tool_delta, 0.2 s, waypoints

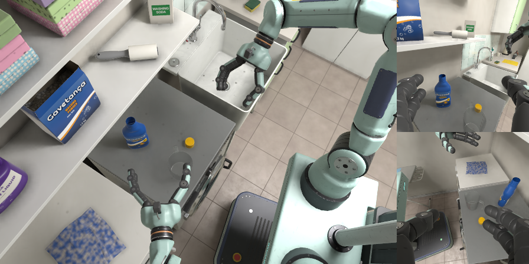R 165 855 525, -41 69 -59, -73 14 67, 84, tips 0 -56 177, 15 50 178, -15 50 178. L -77 884 246, -10 23 97, 98 -13 13, 148, tips 0 86 177, 15 -85 178, -15 -85 178. Camera 1269, 5 91 40, 100 -5 0

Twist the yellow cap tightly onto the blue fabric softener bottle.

R481521544502485498499t500503500i500502500m500502500 L471477539504497502499i500500501m500500501
